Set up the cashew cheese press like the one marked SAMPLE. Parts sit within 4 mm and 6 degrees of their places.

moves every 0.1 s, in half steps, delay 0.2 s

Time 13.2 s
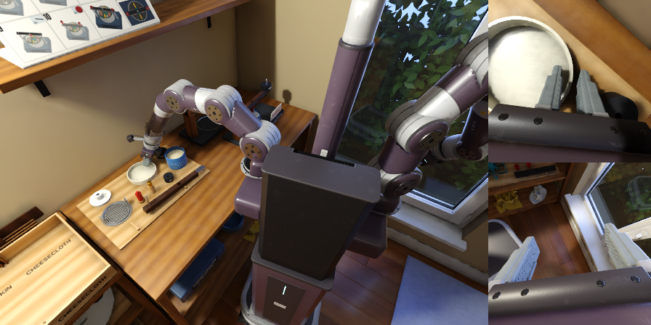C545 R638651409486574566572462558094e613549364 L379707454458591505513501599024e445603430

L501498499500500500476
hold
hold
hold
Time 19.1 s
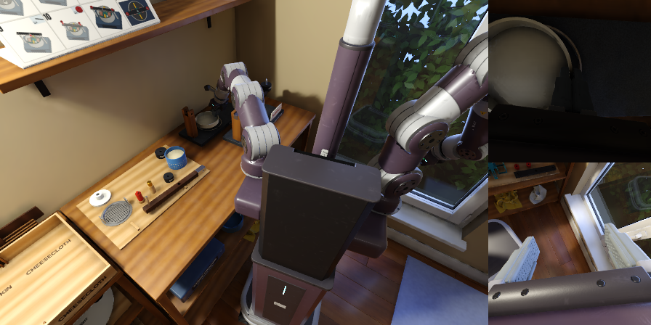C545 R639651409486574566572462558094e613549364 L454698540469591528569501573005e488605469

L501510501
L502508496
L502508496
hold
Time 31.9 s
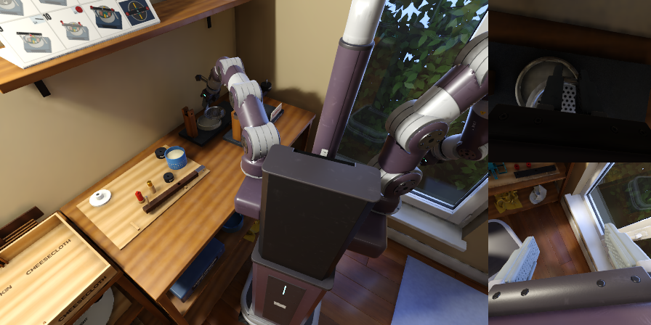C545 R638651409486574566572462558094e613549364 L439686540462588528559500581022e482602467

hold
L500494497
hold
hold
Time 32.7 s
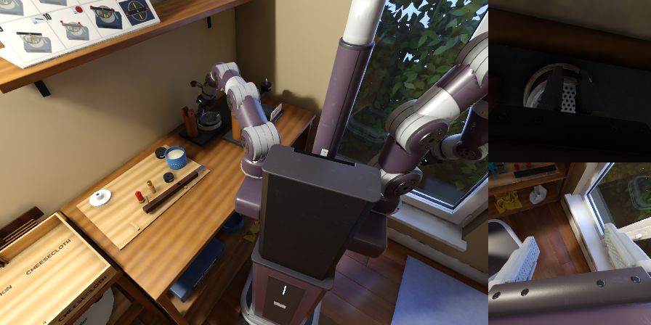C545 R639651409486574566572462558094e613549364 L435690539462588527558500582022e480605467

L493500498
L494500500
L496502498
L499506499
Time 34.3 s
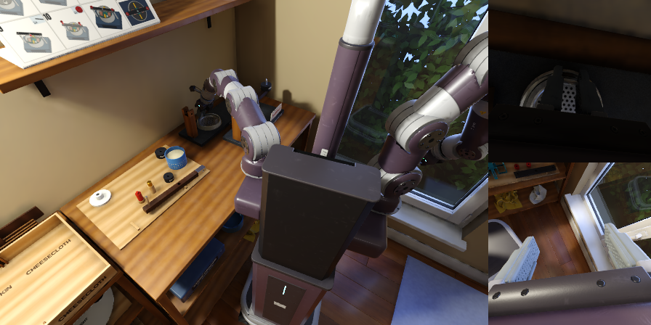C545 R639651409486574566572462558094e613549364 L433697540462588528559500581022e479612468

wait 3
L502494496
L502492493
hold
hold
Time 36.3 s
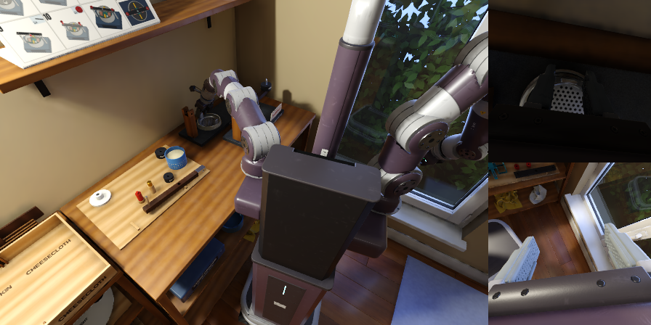C545 R639651409486574566572462558094e613549364 L433697540462589527559500581040e479612468

hold
L506474494
L513450488
L525438476500498500500
L536438465
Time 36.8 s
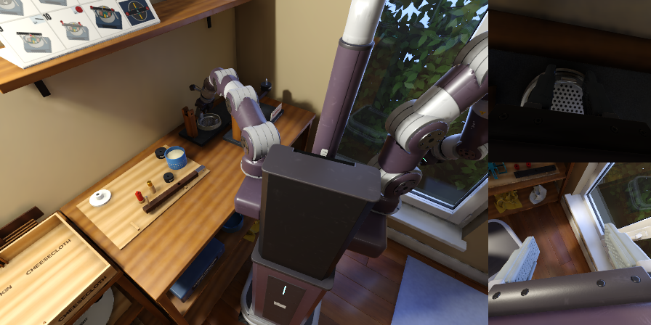C545 R638651409486574566572462558094e613549364 L434692539462588527559500581040e480607467

L551458446499498499500
L560480426499496499500
L547494408499494499500
L528498399497492497500
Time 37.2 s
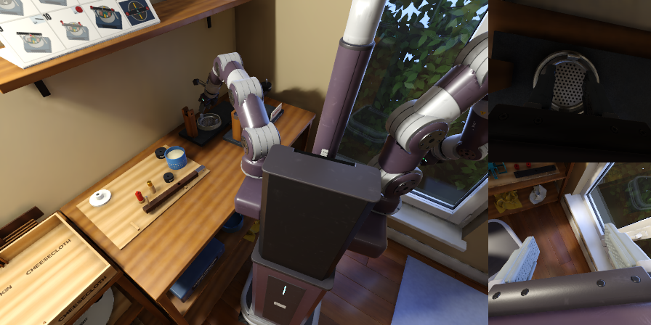C545 R639651409486574566572462558094e613549364 L442684530462588527558500582040e483594463

L509500391497492497500
L495500388497492497500
Re500498500 L485500389497492497500e493472438
L480500392497492497500e489478439
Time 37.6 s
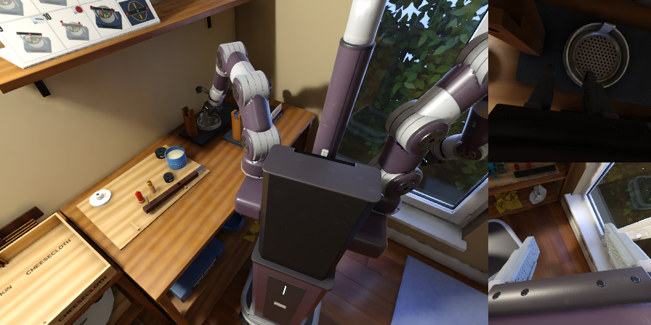C545 R639651409486574566572462558094e613549364 L446683506461589524553500585040e487580450

Re499500499 L473502393497492497500e487482440
L464502396497492497500
L451502403497490497500
L441504412499492499500
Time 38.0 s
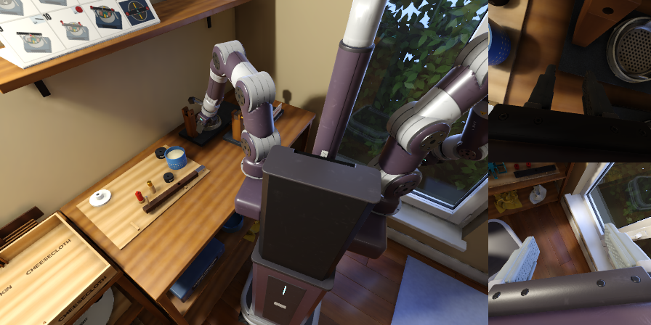C545 R639651409486574566572462558094e613549364 L441684484462590522548499587040e484576436

L431506428497494500500
L425504445497494500500
L439504465
L457502481
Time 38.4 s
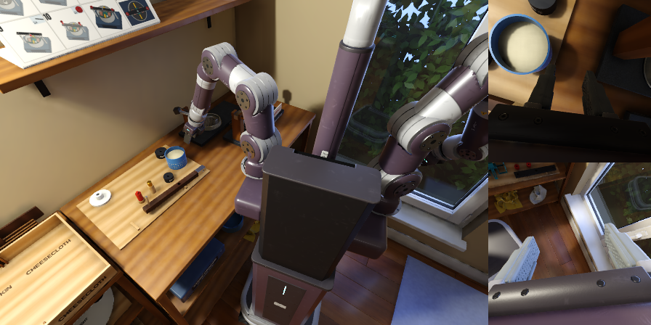C545 R639651409485574566572462558094e613549364 L427685468462591519544499590040e476575430

L476500490499498501500
hold
hold
hold
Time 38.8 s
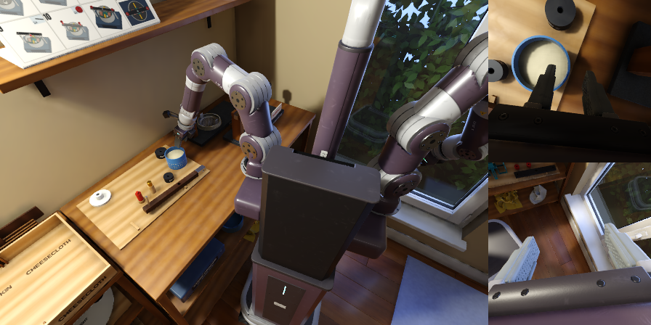C545 R638651409486574566572462558094e613549364 L421685466462591518543500590040e472575429

hold
L500498500
L500500503
hold
hold
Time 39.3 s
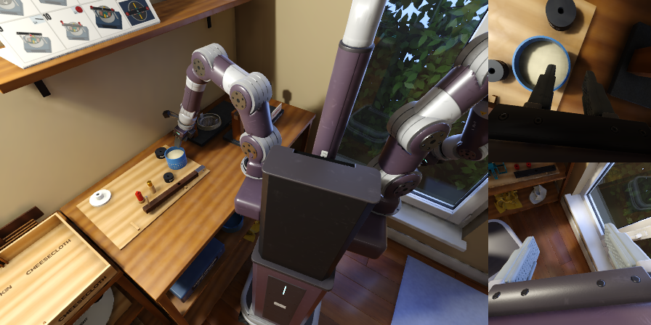C545 R639651409486574566572462558094e613549364 L420685466462591518543500590040e472575430

hold
L494512500500500500482
L490528501
L490532501
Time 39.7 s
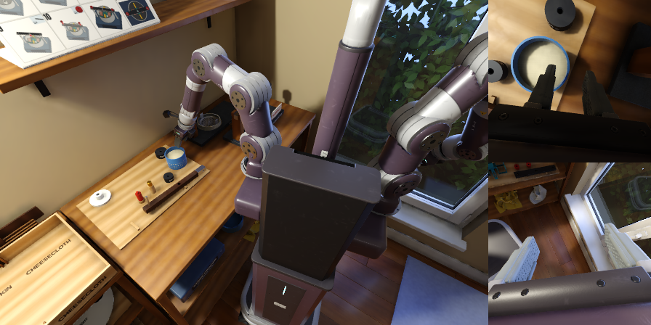C545 R639651409486574566572462558094e613549364 L420686466462591518543500590029e471577430

L493530501
L494524503
L497520503
L500510500
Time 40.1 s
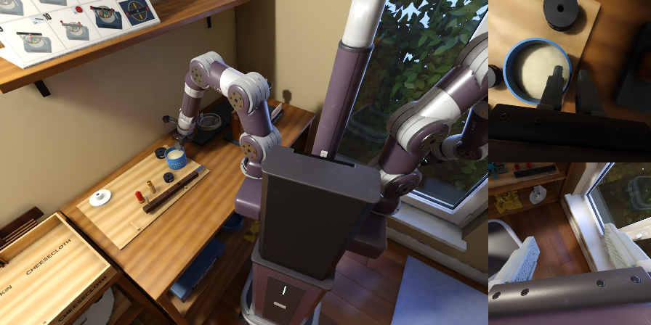C545 R638651409486574566572462558094e613549364 L418693467462591518543500590022e469583431

L501502499
hold
hold
L500498500500500500478
hold
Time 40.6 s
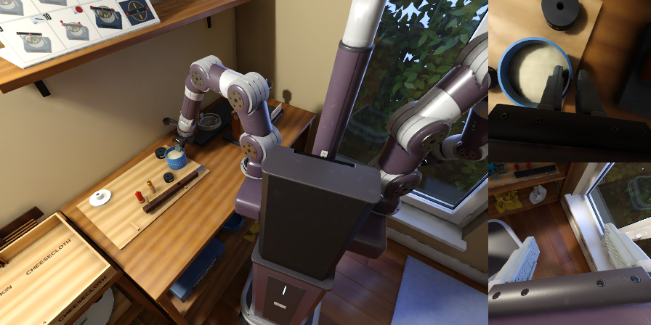C545 R639651409486574566572462558094e613549364 L418695467462591518543500590022e469585431

hold
L501498499
hold
hold
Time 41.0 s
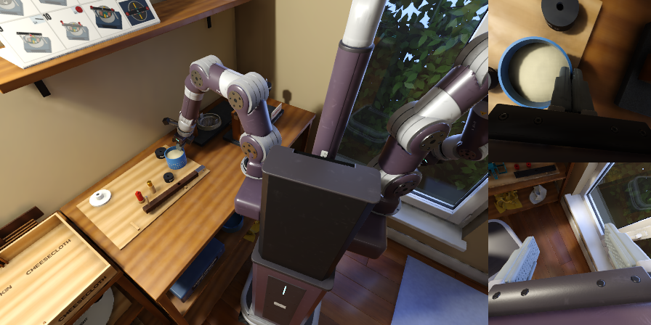C545 R638651409486574566572462558094e613549364 L418695467462591518543500590006e469584431

L506474497
L513448499
L529434516500502500500
L547434535500506500500
L565446557499510501500
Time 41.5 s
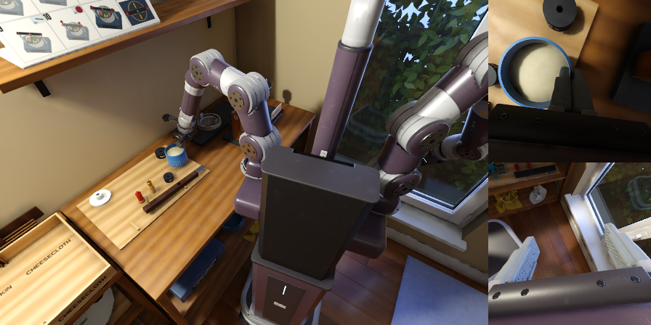C545 R638651409486574566572462558094e613549364 L421687468463591518543500590006e471577431

L575460572500512503500
L579466580501514501500
L579466580501514499500
L577468581501514499500
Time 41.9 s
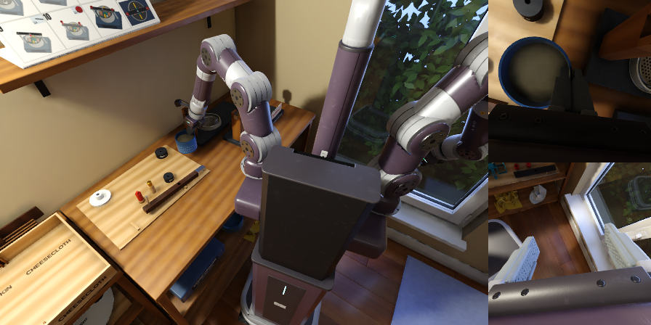C545 R639651409486574566572462558094e613549364 L435678482463591521550501587006e481570436

L576470582501514501500
L569474586501514501500
L562478593500514500500
L547486601500514500500
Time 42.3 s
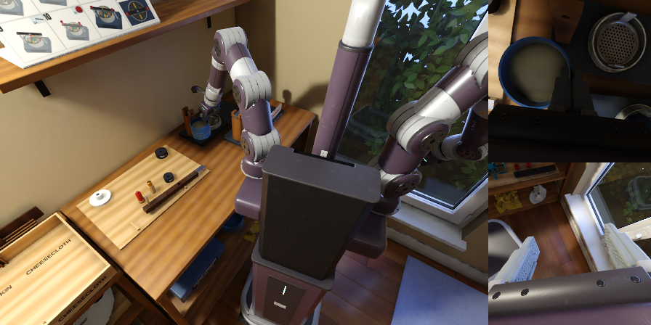C545 R639651409486574566572462558094e613549364 L451673500466591524558500581006e489568444

L530494607501514501500
L509504605503512500500
L495510596503510500500
L489508572503508503500
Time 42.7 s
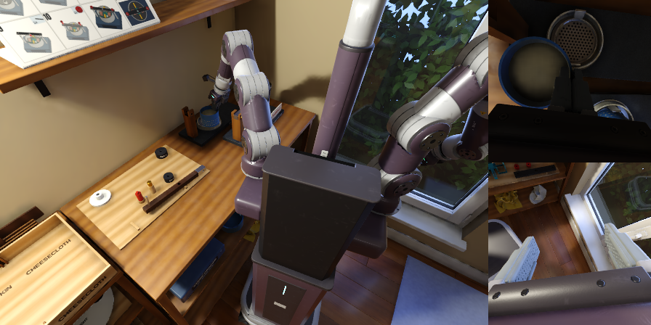C545 R639651409486574566572462558094e613549364 L458673522469591527565500576006e491576455

L488504548503506503500
L492498524
hold
hold
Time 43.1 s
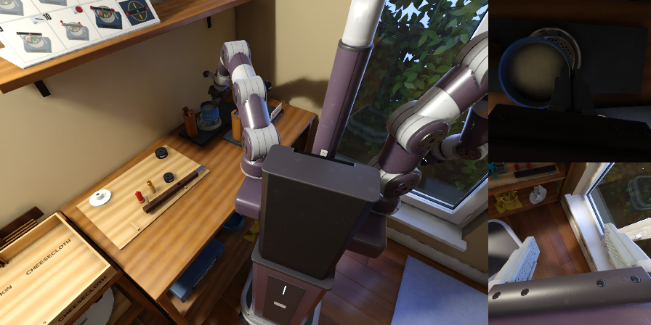C545 R638651409486574566572462558094e613549364 L456676534470591529569500573006e490584462

hold
L501494499499500501500
hold
L496498507
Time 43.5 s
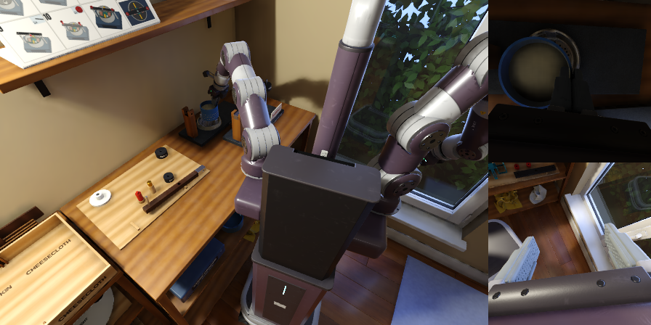C545 R639651409486574566572462558094e613549364 L456675534470591529569500573006e490584462

L484504521500500503500
L480514525498500504500
L487530518
L496538507
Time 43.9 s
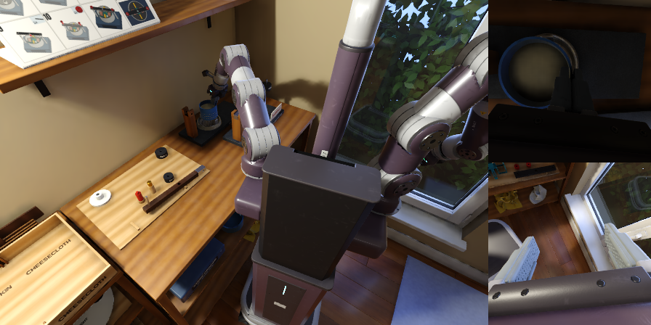C545 R639651409486574566572462558094e613549364 L453677538469591528569501573006e488590465

L499538499
L500528494
L502518496
L502512496
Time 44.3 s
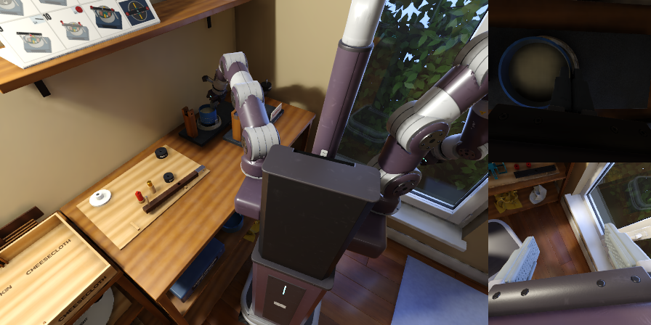C545 R638651409486574566572462558094e613549364 L452686539468591528569501573006e488596467

L502510496
L500504494
hold
hold
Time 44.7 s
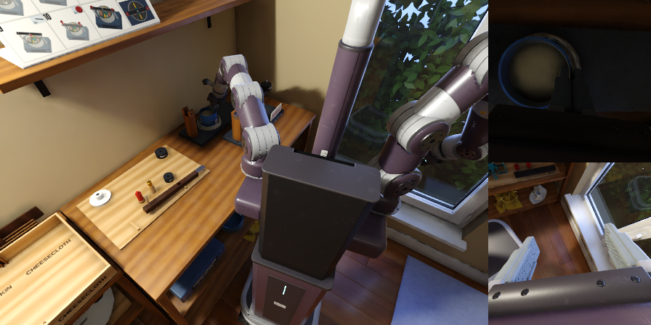C545 R639651409486574566572462558094e613549364 L452689539468591528569501573006e487598468

hold
L500496497
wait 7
L500496497500500500516
hold
hold
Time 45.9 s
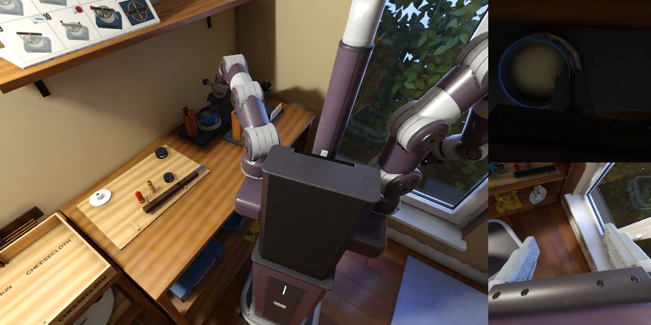C545 R639651409486574566572462558094e613549364 L452689539469591528569501573006e487597467

hold
hold
L501498499
hold
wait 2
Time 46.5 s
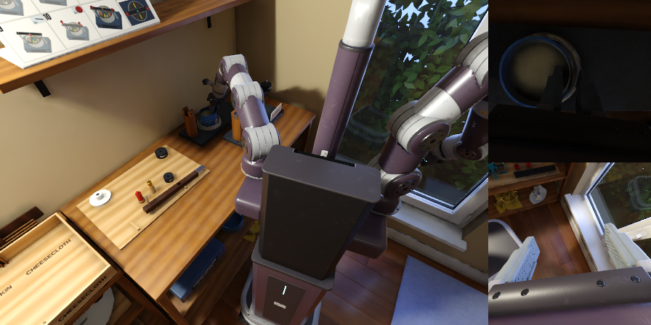C545 R639651409486574566572462558094e613549364 L452688539469591528569501573022e487598467

hold
hold
L500496494
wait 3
L506472494500500500526
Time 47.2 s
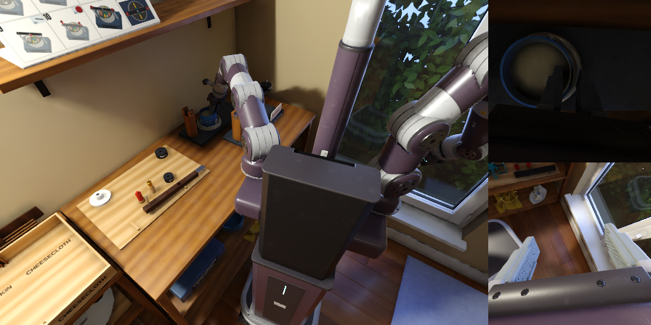C545 R639651409486574566572462558094e613549364 L452688539469591528569501573022e487597467

L507446487
L506428472500496500500
L500426453500494500500
L485436429500490500500
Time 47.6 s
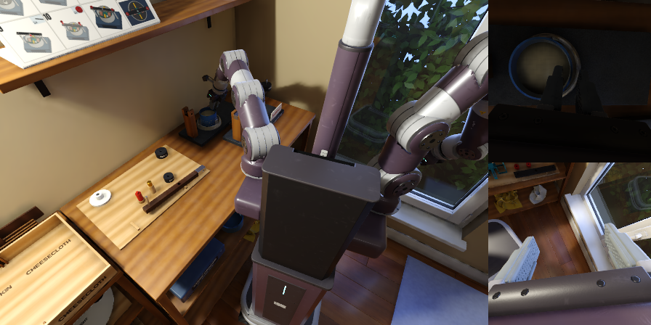C545 R639651409486574566572462558094e613549364 L453679536468591528568501573029e489589464

L472448407499486501500
L467456399500484503500
L464460396500484503500
L460464394499484501500
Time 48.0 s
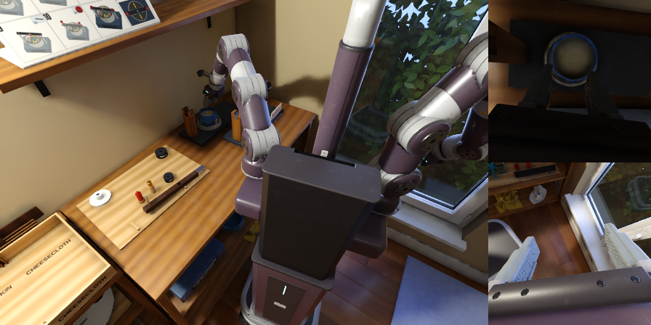C545 R639651409486574566572462558094e613549364 L448667518465590526561501579048e488573452

L456472396499482501500
L446482397499482501500
L437492400500482503500
L430502404500480503500
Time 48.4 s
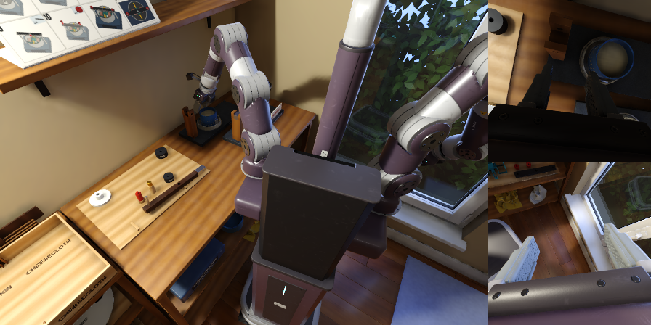C545 R639651409486574566572462558094e613549364 L439662497461589522551502586048e486563439

L427510409499480501500
L423518413499482501500
L418524418500482503500
L418528420500482503500
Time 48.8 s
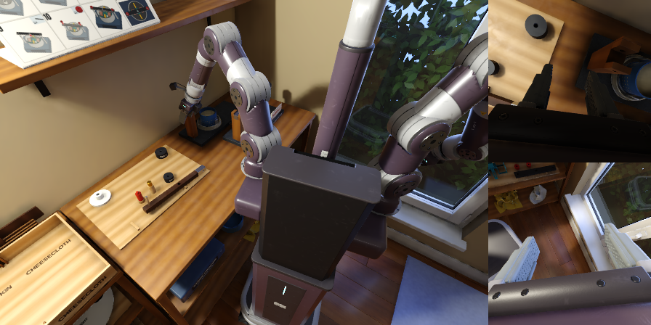C545 R639651409485574566572462558094e613549364 L423664477457589517539502592048e479562431

L415528423501482504500
L415528423501482504500
L417528422498480504500
L417528422498482504500
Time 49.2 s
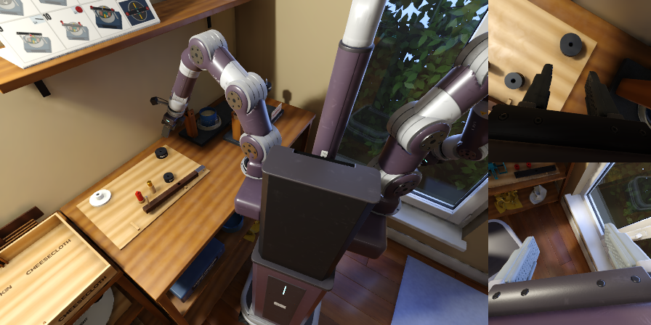C545 R639651409485574566572462558094e613549364 L406670461454588512527501596048e469567426

L417530422500482503500
L417528422501482504500
L415528423501482504500
L418526423500482503500
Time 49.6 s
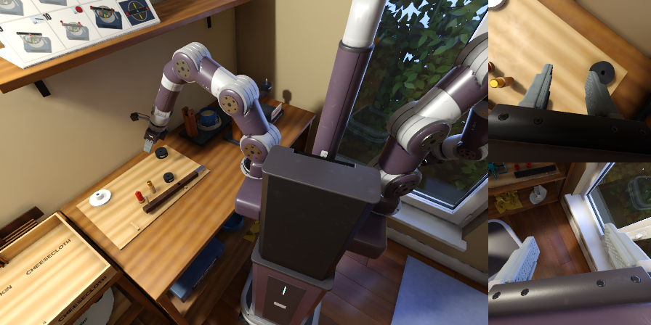C545 R638651409485574566572462558094e613549364 L388677444452587506514501599048e457574421

L417528422498482504500
L415528420500482506500
L417526422501482504500
L417526422501482504500
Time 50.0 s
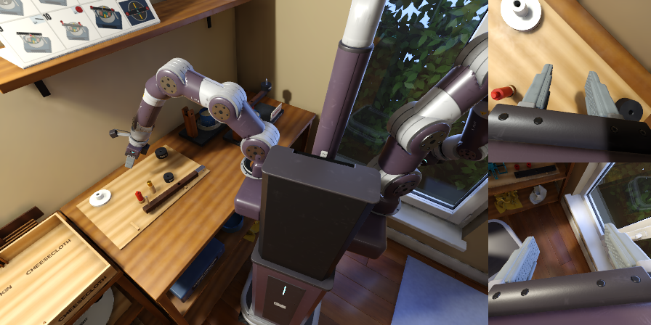C545 R638651409486574566572462558094e613549364 L371684428450586500501501600048e446583415

L417528422498482504500
L418526423498482504500
L427524429501484504500
L443518444501488504500
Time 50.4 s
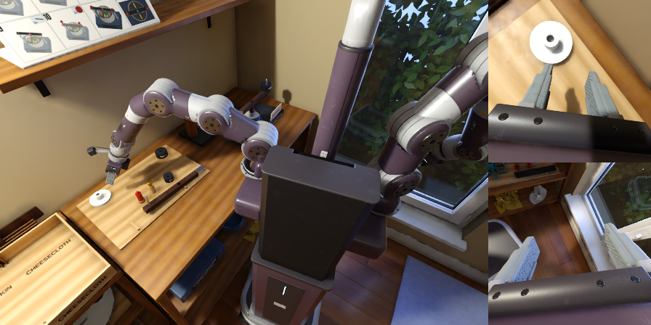C545 R638651409486574566572462558094e613549364 L354691412449586493488501599048e435596408

L461510462500492503500
L481502483
L494500494500498503500
hold
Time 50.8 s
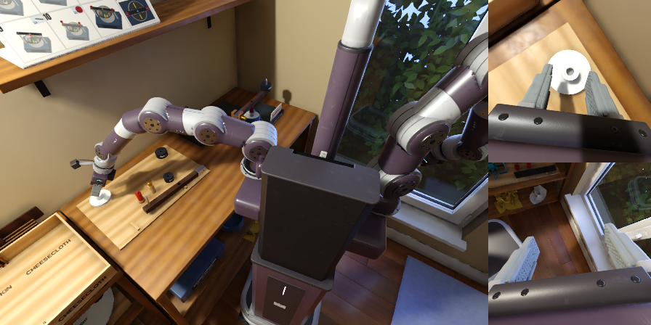C545 R638651409486574566572462558094e613549364 L345694404449585491482500598048e432605404

hold
hold
hold
hold
L503498503
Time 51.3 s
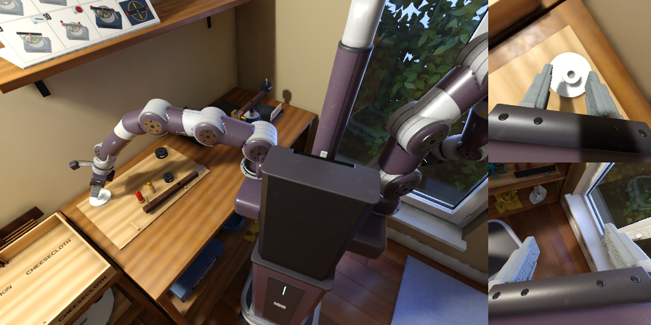C545 R638651409486574566572462558094e613549364 L344694403448585491482500598048e431605404

hold
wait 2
L497512503
L493528504499500501500
L491534503
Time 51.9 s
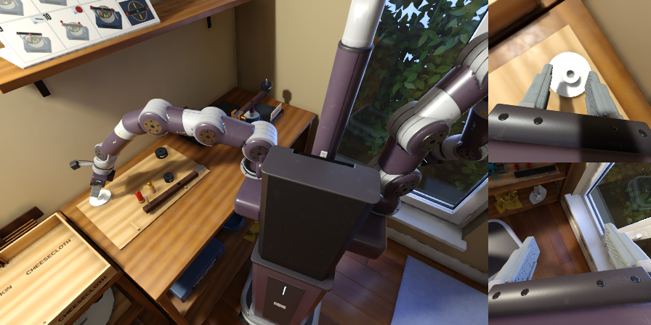C545 R638651409486574566572462558094e613549364 L344694404448585491482500598048e431606404

L492532500
L493526498
L496522498
L500510500
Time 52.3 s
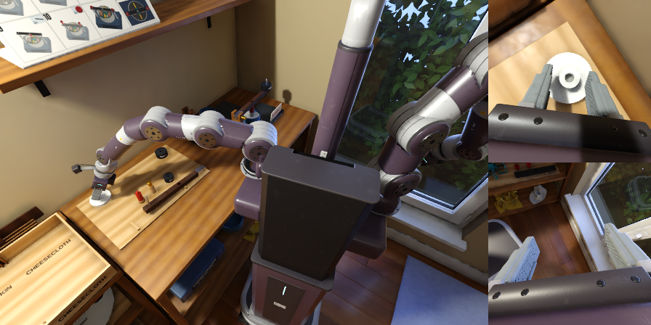C545 R638651409486574566572462558094e613549364 L342702404448585490482500598048e430615404

hold
L503498500
hold
L503498500500500500460
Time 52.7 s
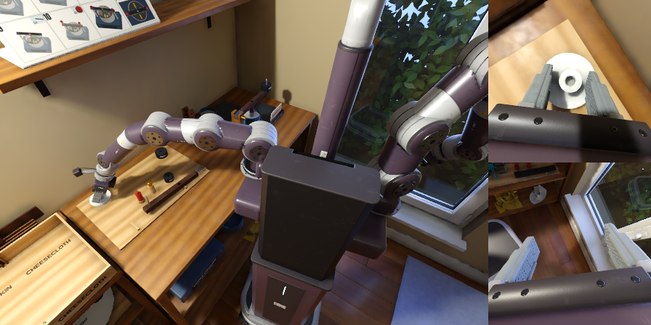C545 R638651409486574566572462558094e613549364 L342704404448585490482500598048e430617404

L501496501500500500460
L501496501500500500460
hold
hold
hold
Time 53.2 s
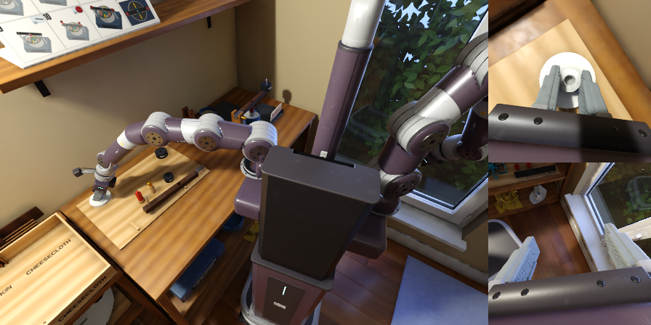C545 R638651409486574566572462558094e613549364 L342704404448585490482500598029e429617404

L508474500
L517450503
L535438516500504500500
L556440532499506499500
L574452548500510497500
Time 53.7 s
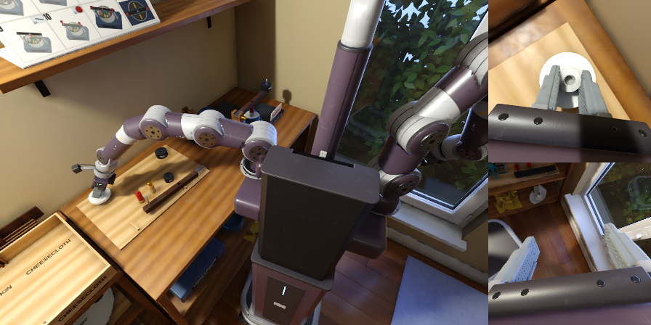C545 R638651409486574566572462558094e613549364 L345696405447584491483500599029e431606405

L586468558500514497500
L595474564501514499500
L596476566501514499500
L596478566500516497500
